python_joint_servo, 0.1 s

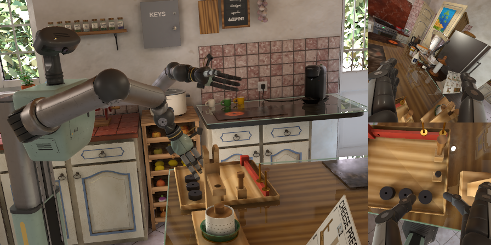R joints 113 17 -112 108 -58 -10 -113, 571 13 146, 43 19 -88, 40 -92 0, 55, tips 0 -37 145, 23 100 132, 0 36 146, -23 102 129. L joints 66 54 -40 115 -36 -24 -153, 694 150 456, 86 -51 -7, -44 -78 44, 126, tips 0 76 145, 23 -74 147, 0 -74 147, -23 -74 147. Torso joints 803. Base. Camera 774 -1299 675, -17 95 -26, 98 16 -7
right.servo_j([1.965, 0.293, -1.963, 1.891, -1.005, -0.178, -1.966])
right.gripper.move(0.055)
right.move_thumb(0.000, -0.037, 0.145)
right.move_index(0.023, 0.100, 0.132)
right.move_middle(0.000, 0.036, 0.146)
right.move_ring(-0.023, 0.102, 0.129)
left.servo_j([1.147, 0.946, -0.707, 2.005, -0.626, -0.416, -2.678])
left.gripper.move(0.126)
left.move_thumb(0.000, 0.076, 0.145)
left.move_index(0.023, -0.074, 0.147)
left.move_middle(0.000, -0.074, 0.147)
left.move_ring(-0.023, -0.074, 0.147)
torso.move(0.803)
base.move(0.000, 0.000, 0.000)

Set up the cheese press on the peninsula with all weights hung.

right.servo_j([1.943, 0.216, -1.964, 1.642, -1.004, -0.037, -2.091])
right.gripper.move(0.057)
right.move_thumb(0.000, -0.039, 0.145)
right.move_index(0.023, 0.103, 0.128)
left.servo_j([1.147, 0.947, -0.707, 2.005, -0.625, -0.415, -2.677])
